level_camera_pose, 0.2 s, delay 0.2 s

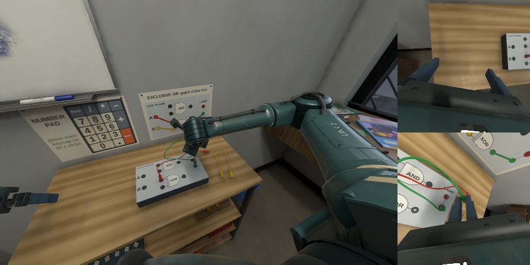R -16 362 426, -3 76 65, 38 -60 71, 11. L -429 328 167, -7 87 49, 99 0 13, 110. Base. Camera 1288, 0 58 81, 100 0 0
R496590356497576565538440571011 L393582292493587549599500513110 B500500500

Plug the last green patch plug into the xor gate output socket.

R491591344483574565572464560000
